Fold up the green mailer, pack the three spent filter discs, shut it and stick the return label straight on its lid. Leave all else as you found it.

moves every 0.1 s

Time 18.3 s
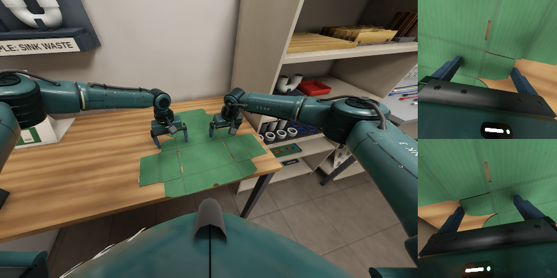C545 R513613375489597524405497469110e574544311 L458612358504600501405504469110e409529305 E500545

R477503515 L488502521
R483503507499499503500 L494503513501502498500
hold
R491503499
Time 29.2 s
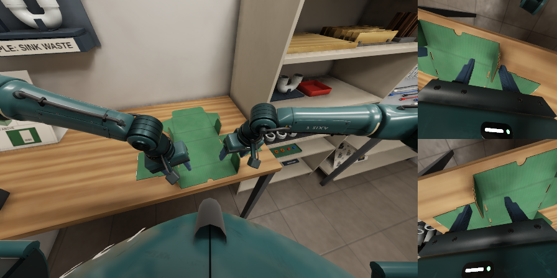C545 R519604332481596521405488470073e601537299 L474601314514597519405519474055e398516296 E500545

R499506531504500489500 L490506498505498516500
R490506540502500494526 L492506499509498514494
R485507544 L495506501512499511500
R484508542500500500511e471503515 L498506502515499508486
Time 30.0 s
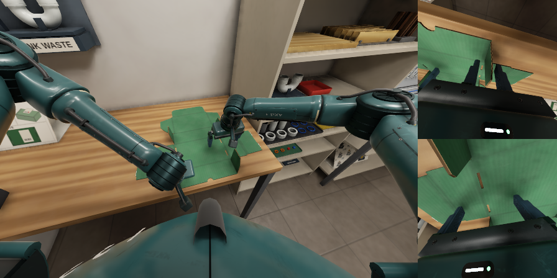C545 R513611356491597524405499470110e583539308 L471606315486584552404501472034e420517307 E500545

R500509501 L501503501510500503500e512518508
R499504500
hold
hold
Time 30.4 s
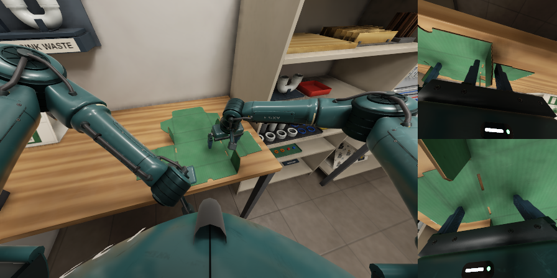C545 R513613356492596525405500470110e582540309 L471607315484579559404501472034e423522309 E500545

R499507500 L502500500500501500493
R499510500 L503500499e498507501
L503501499
L501501500500500500493
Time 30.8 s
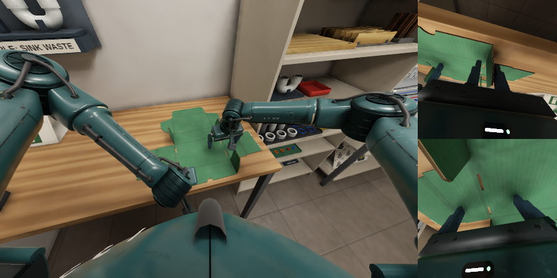C545 R513614357493596526404501470110e582540309 L472607315484579559404501473027e422524309 E500545

hold
L500500501500500500493
hold
L500501501499500500495
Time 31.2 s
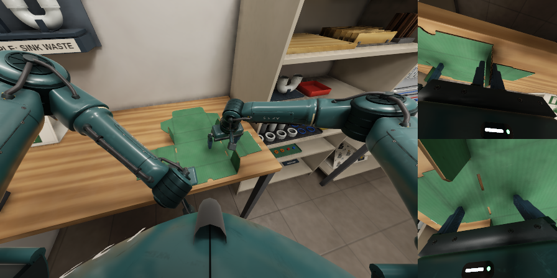C545 R513613356493596526404501470110e582540309 L472607315484579560404501473013e423524309 E500545

hold
L500501501500500500497
hold
L499500501499500500500
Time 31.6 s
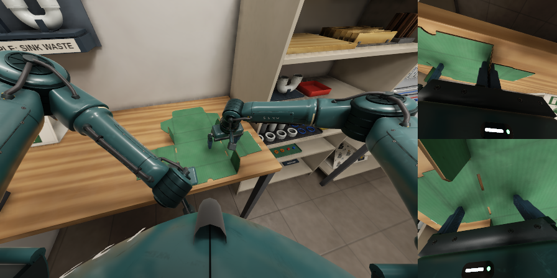C545 R513613356493596525404501470110e582540309 L472607315484579559404501473003e423524309 E500545

L499500503492500498500
L499499504485500496500
L498499505481500495500
R499510499 L498500505481500495500
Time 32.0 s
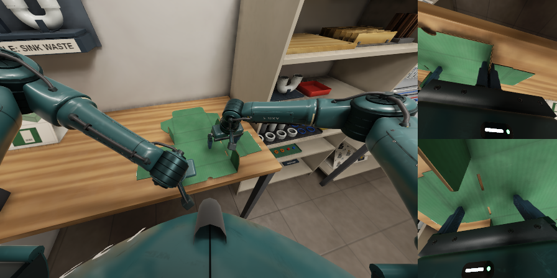C545 R513614357493596526404501470110e582540309 L472606316487587548404501473003e414522306 E500545

L498501505481500494500e476495488
L499501506481500494500
L499501507480501494500
L499501508480501494500
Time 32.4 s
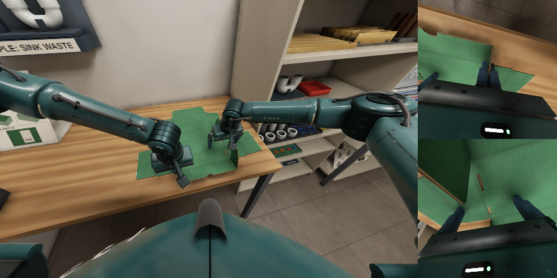C545 R513613357493596526404501471110e582540309 L471605318496598519404501473003e405520302 E500545

L499502508481500494500
L498503508481500494500
L498503508481501494500
L499504508482500494500
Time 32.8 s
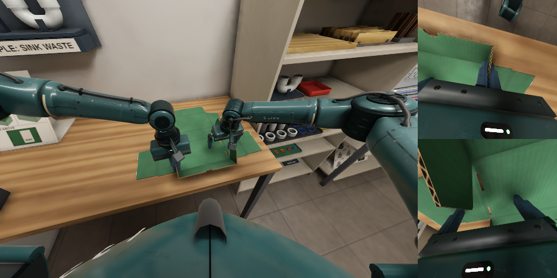C545 R513613357493596526404501471110e582540309 L471604320504600491404501473003e402524301 E500545

L499505507482500495500
L499506507482501495500
L499507507482501494500
L499507507482500494500
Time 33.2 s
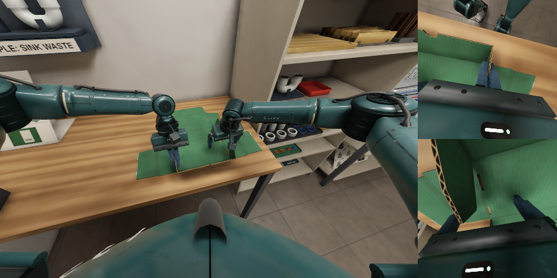C545 R513613357493596526404501471110e582540309 L470603322510594468404501473003e403531302 E500545

L499508506482500495500e513518508
L499509506482500495500e515517508
L499510506482500494500
L499511506483500495500
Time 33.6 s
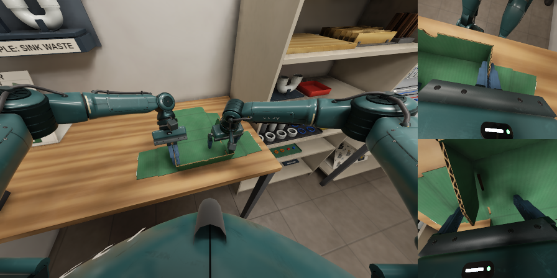C545 R513613357493596526404501471110e582540309 L469604324517581444404501473003e409538306 E500545

L499513507487501496500
R500511499500499501500 L499514507492501498500
R501511500504499503500 L500512505497500498504
R502511501509499504500
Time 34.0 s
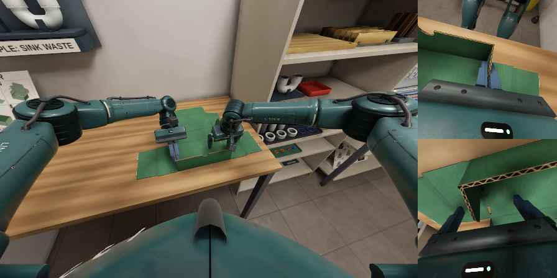C545 R513613357492595529404501471110e583540309 L469606327520569430404500473003e416544308 E500545

R503511502511499505500
R504511502512498505500 L501507500
R505511503512498505500 L501507500500500500500
R505512503511498505500
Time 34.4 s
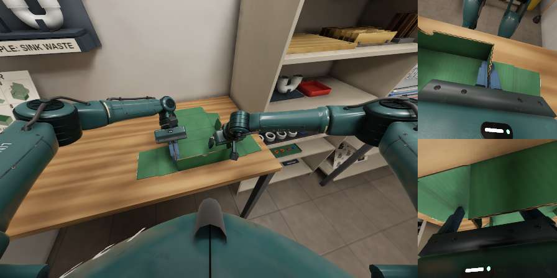C545 R514613357486587547405501470109e589542307 L469607328521569431404501473003e416544308 E500545

R505512503
R503513500501498502500
hold
hold
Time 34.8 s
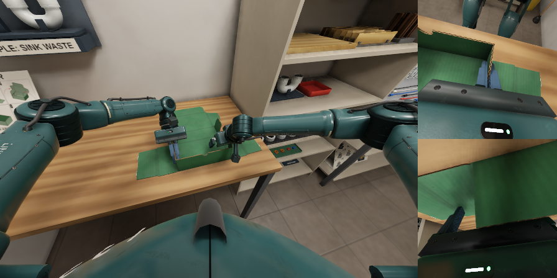C545 R514613358484585551405500469110e590542306 L469607327521569431404501473003e416544308 E500545

hold
L500501501500500500500
R503513500501500502500
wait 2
R503514499 L501501501500500500512
R503515499 L501501501500500500527
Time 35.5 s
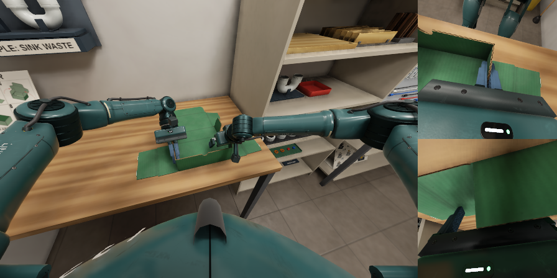C545 R514612358484585551405500469110e590542305 L469607327520569431404501473004e416544308 E500545

R503516499
L499500502501500500528
R503517499 L496493509507500502500
L493486519514500504514
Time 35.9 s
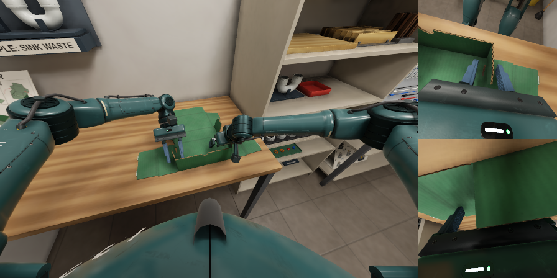C545 R514613358484585551405501468110e590542306 L468605330519574436404501473044e415543308 E500545

L491484530517500504500
L488487538517500504500
L487492547516500505500e510486503
L487498551515500505493e518492506
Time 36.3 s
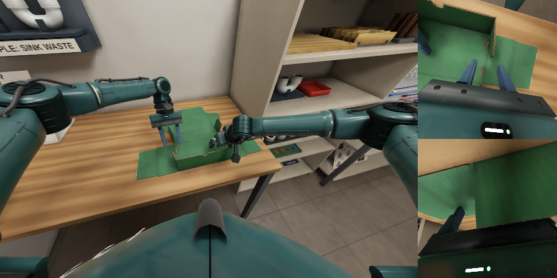C545 R514613358484585551405501468110e590543306 L462600346514589456404502473045e415536308 E500545

L489505549511500503500e527500509
L491511545506500502494
L495511533503500501500
L498507516
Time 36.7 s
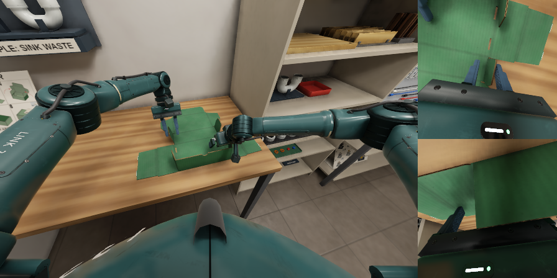C545 R514613358484585551405501468110e590542305 L459602362512592464404502473034e428538312 E500545

hold
hold
hold
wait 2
L501503502
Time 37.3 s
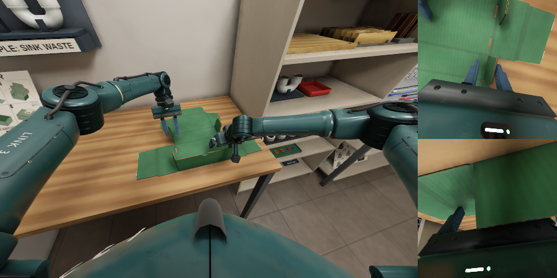C545 R514613358484585551405501468110e590543306 L459603362512593464404502473034e429539312 E500545

hold
hold
L500501502
hold
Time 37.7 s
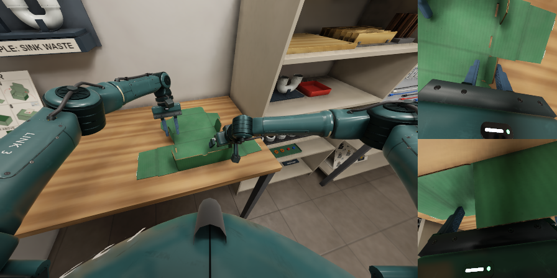C545 R514613358484585551405501468110e590543306 L459603363512593464404502473034e430539312 E500545

L500501502500500500493
L497502502500499501500
L495502503500498502494
L496501503
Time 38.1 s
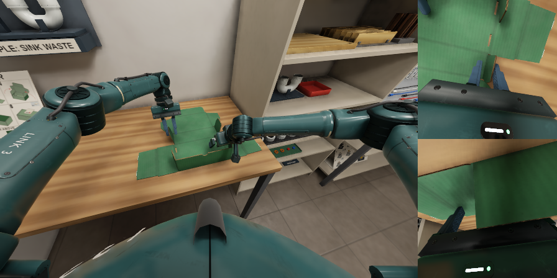C545 R514613358484585551405501468110e590543306 L458603363511593464404500471024e430539312 E500545

hold
hold
L501502501500500500493
hold
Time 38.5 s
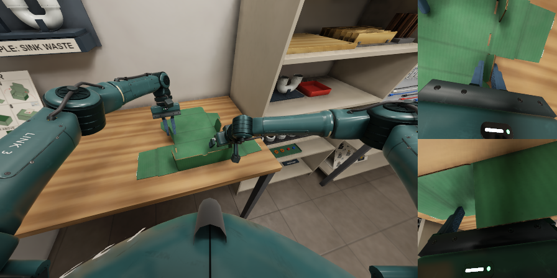C545 R514613358484585551405501468110e590543306 L458603363511593465404500471017e430539312 E500545

L500501502500500500493
hold
L500501501499500500497
hold
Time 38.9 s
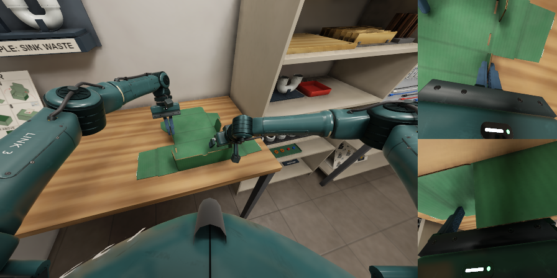C545 R514613358484585551405501468110e590543306 L457603363511593464404500471004e430539312 E500545

L501502501500500500497
hold
L499502501501500501500
L499501499506500503500
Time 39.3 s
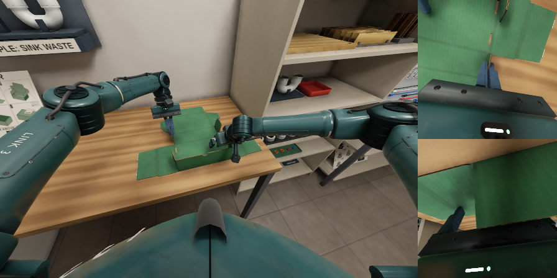C545 R514613358484585551405501468110e590543306 L458603363511593466404501471002e430539312 E500545

L500500497512500505500
L500500495516500506504
L501501494517500506500
L501502494517500506500e475478489
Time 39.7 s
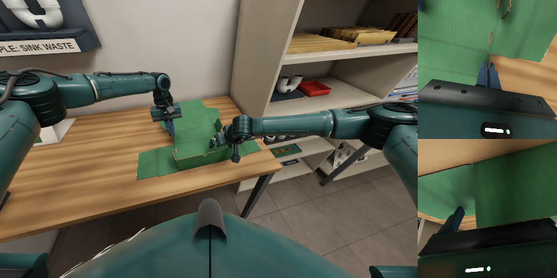C545 R514613358483585551405501468110e590543306 L458602361504599489404500471003e415531308 E500545

L501502493516500506500
L501503492516500506500
L502503492517500506500
L502504491517500506500
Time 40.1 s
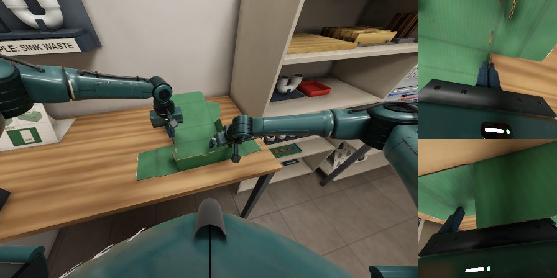C545 R514613358483585551405500468109e590542306 L459601359496599515404500471003e408523304 E500545

L502505491516501506500
L502505491516501506500
L502506491515500505500
L504510486509500503500e501494499
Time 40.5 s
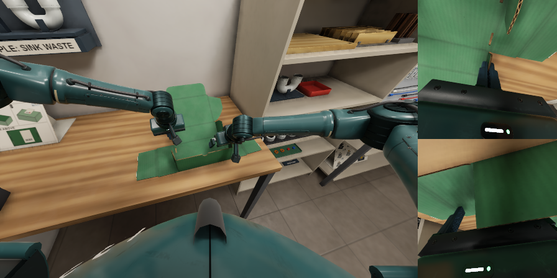C545 R514613358483585551405500468109e590542306 L460600356489591539404501471003e406518302 E500545

L505514479e503498501
L506518476498500501500
R503518499 L506520480
L504520484
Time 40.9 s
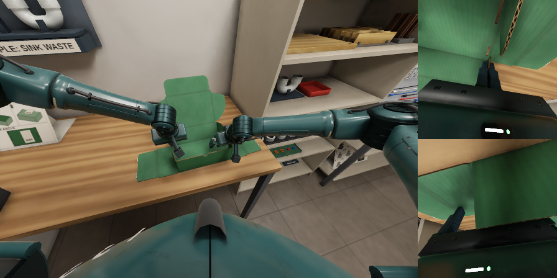C545 R514613358483584551405500468109e590543306 L462604349488590542404501471003e407517302 E500545

L503520487
L503520489496501500500
L502520491e500514503
L501517494
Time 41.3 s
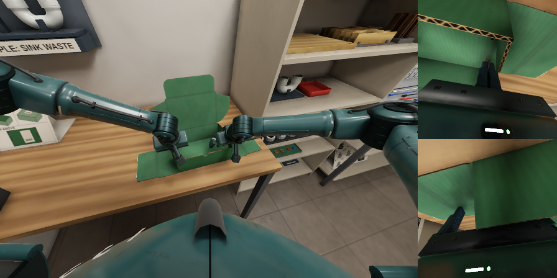C545 R514612358483584551405501468109e590542306 L463609345488590541404501471003e408520303 E500545

hold
L500508499
hold
hold
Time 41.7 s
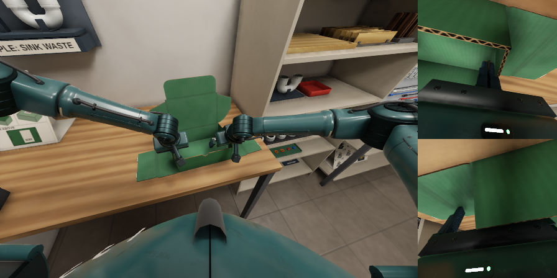C545 R514612358483584551405501468109e590542306 L463609345488591541404500472003e407521303 E500545

L500511500
L499514500
L499513500
hold
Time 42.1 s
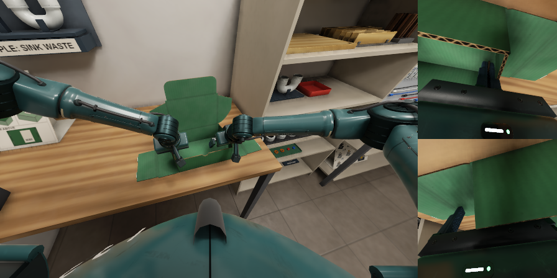C545 R514612358483584551405500468109e590542306 L463610344489591541404500472003e407522304 E500545

L499512501
hold
R503517499
R503515499
R503514499500501502460
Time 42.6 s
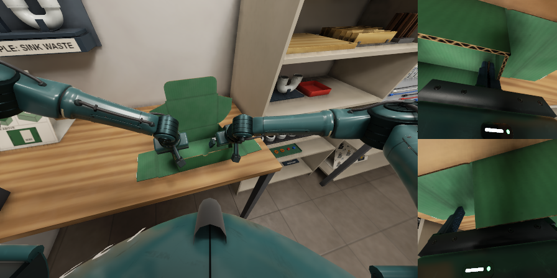C545 R514612358483585551405500468109e590542306 L463610344489591540404500472003e408522304 E500545

R503513499500501502460
R502513499501500502460
R500513498501500502460
R500513498500500502460
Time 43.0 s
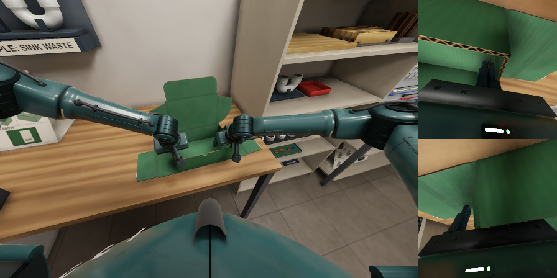C545 R515612358484584551405501469074e591542306 L463610344489591540404500472003e407522304 E500545

R500513498500500502460
R499513498500500502460
R499513498500500502460
R498513498500499502460
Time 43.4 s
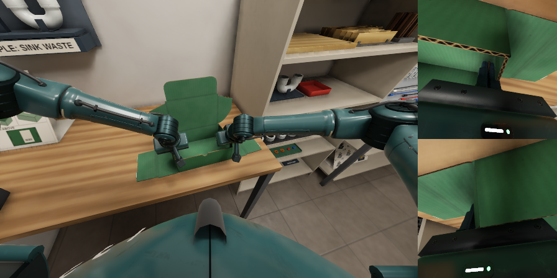C545 R514612358484585551405500469039e591542305 L463611344489591540404500472003e407522304 E500545

R500514498500500501460
R501513498501500501466
R502513498501500502500
hold
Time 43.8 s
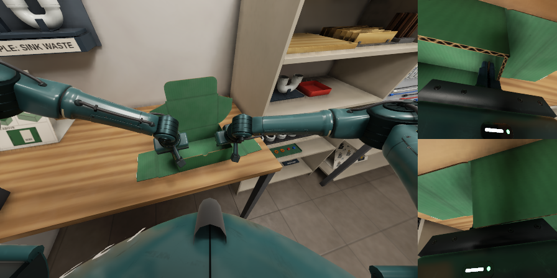C545 R514612358483585551405500469003e590542306 L463611344489591540404500472003e408522304 E500545

hold
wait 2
R504510498 L499506501499500500490
R504507498 L499504501499500500527
R504506498 L499503501
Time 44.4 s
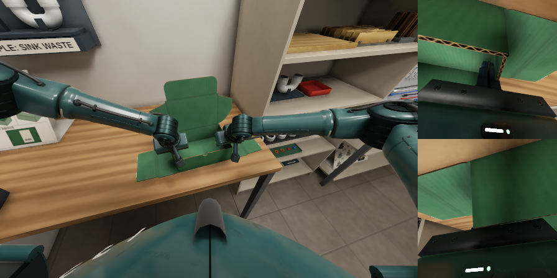C545 R514612358484585551405500469003e590542305 L463610344489591540404501472003e407522303 E500545

hold
L500502500500499501500
R503506499
hold
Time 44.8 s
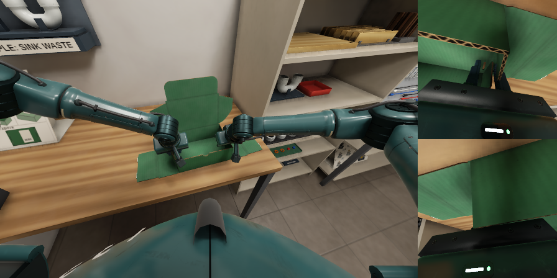C545 R514612357484584551405500469003e591542305 L463611344488591539404500471030e408522303 E500545

L500499500500500500503
L501484496502500501500
L502467491504500501500
L503458489505500501500e495474490
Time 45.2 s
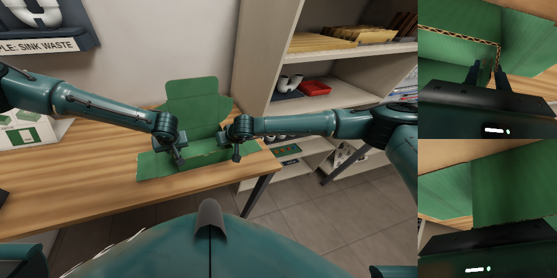C545 R514612357483584551405499469003e591542305 L463604342487590542404500471033e406518301 E500545

L499459488505500501491e493474488
R502506499500500502500 L483467488501500498500e475483478
R501506499500500504500 L464477488497500494481e453494464
R500506499499500505500 L453486487495501489500e438506449
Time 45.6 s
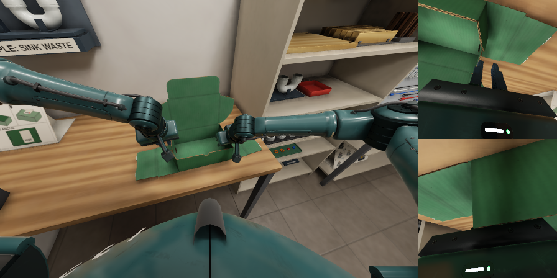C545 R514612357481584550405497469003e592543304 L456590337490589544404504471015e395511291 E500545

R499506499499500505500 L453492486495502486492e436521440
R498506499499500505500 L455497487494502484500
R496506499499500505500 L458500489493502484495
R495506499499500506500 L462503491491503484500e469533447
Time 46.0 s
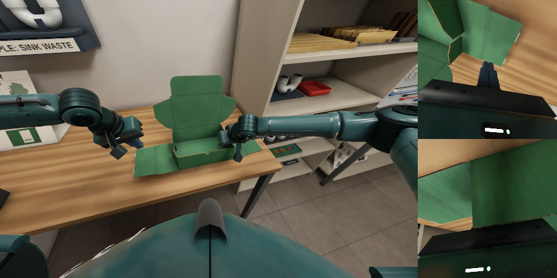C545 R514612357476584548405491469003e594543303 L437587331512592537406522473000e372522266 E500545

R495506499499500506500 L465505492491504485500
R495506499499500507500 L468507493491504485500
R494506499499500507500 L473510494491505485500
R495506499499501507500 L482518496491505486500
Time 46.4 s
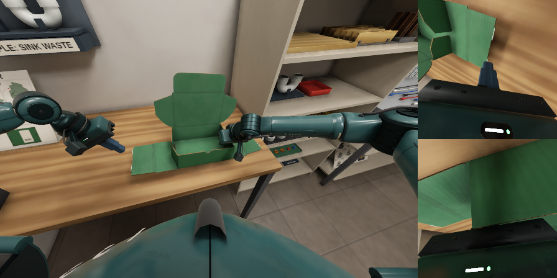C545 R513612357470583547406484469003e595544303 L423589328534591523412540474000e366532251 E500545

R495506499499501506500 L490524498492505487500
L496517500495503492500
L499507500498502497500
R496506499500500503500
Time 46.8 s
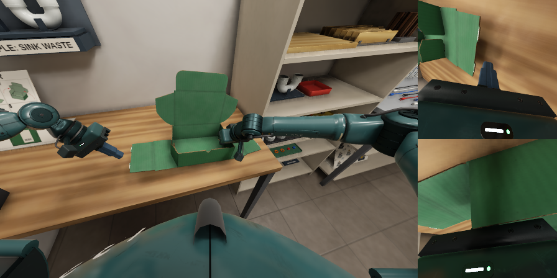C545 R513612357468583546407481469003e596544302 L421596327547587514416549475000e366533251 E500545

hold
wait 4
L500500500
hold
hold
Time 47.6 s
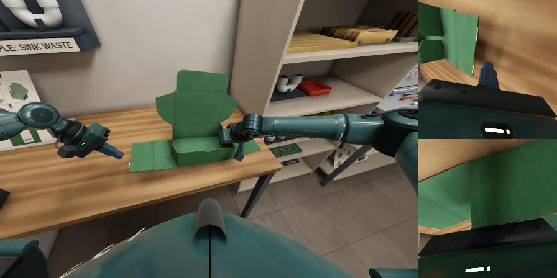C545 R513612357467583545407480469003e596545302 L421596327546587514416548476000e366533251 E500545

hold
L508510498500498499500
R497506499500501503500 L516519497500497497500
L520523496501497496500
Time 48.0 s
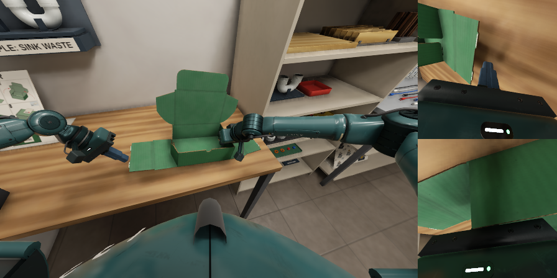C545 R513612357466583545407479469003e596545302 L425601326548586516418551474000e366534252 E500545

L520522498501497496500
L520521502501498496500
R497507499 L521519505501499496500
R497507499502500496500 L517511506501500497500
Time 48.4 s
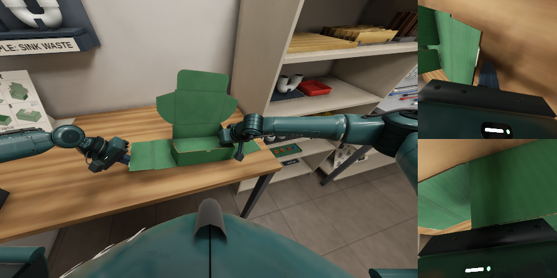C545 R512612357467583545407480469003e596545302 L434609326553583518422556473000e367535257 E500545

R497508499504500490500 L512501504501500498510
R497508499505501488500 L510492504
R497508499504501488500 L510488504501500498526
R499508499503501492500 L511485505
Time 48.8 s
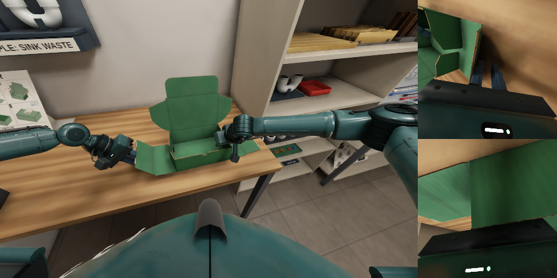C545 R512612357480584550405497468003e591543305 L438606328555581519423558474022e368534259 E500545

L511484505501500498526
L514484506501500497500
L517486506501500496526
L519488507501500496500
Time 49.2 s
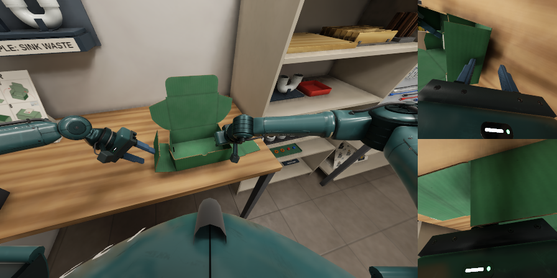C545 R512612357480584551405497468003e591543305 L444599330558579520425561474056e369533261 E500545

L521491508501500496514
L525493509501500497500
L530493511
L532494512
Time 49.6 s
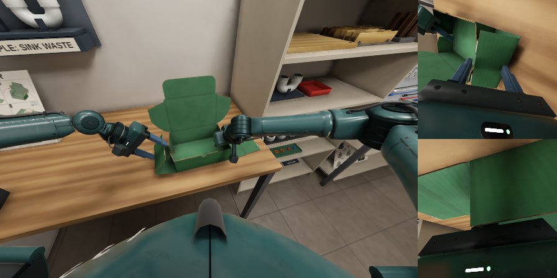C545 R512612357482584552405499469003e590543306 L455596334560577521427564475066e372532268 E500545

L531496512499500501500
L531498512499500503500
L532501511498500506492
L528510509497500509500
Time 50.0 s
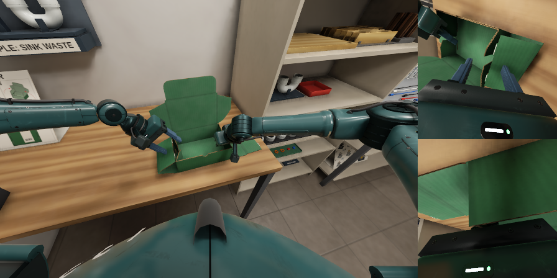C545 R513612358483584551405500469003e590543306 L467595338553582519422557473061e380527281 E500545

L519517507495500513487e532484533
L509518504495500515500
L503519502495500516493
L498518500494500516500
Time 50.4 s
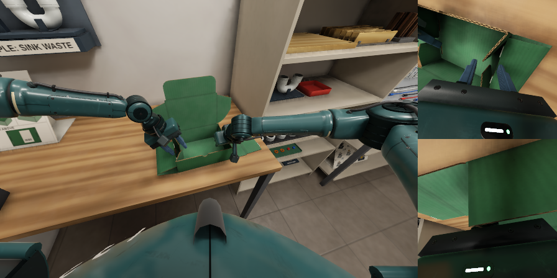C545 R513612357483584551405500469003e590543306 L470602339533594512411535470046e393521293 E500545

L495515500494500516494
L492512499494500517500
L490510498494500517494
L489507498494500517500
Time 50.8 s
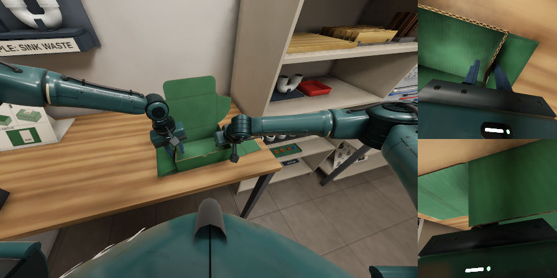C545 R512612357483584551405500469003e590543306 L467606338509600503406509468034e403518300 E500545

L490505498495500516500e520501511
L494504499496500510500e512503507
L498503500498500504500e504503503
hold
